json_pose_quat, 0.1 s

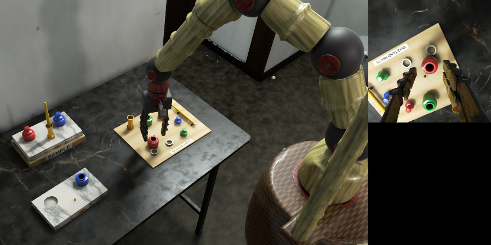R 575 179 833, 0 0 -100, 38 93 0, 54. Base. Camera -182 818 1899, 49 -50 -71, -63 -77 11
{"arm": {"position": [0.575, 0.179, 0.833], "rotation": [0.002, 0.192, 0.981, 0.001], "gripper": 0.054}, "base": [0.000, 0.000, 0.000]}

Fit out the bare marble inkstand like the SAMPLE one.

{"arm": {"position": [0.576, 0.179, 0.827]}}
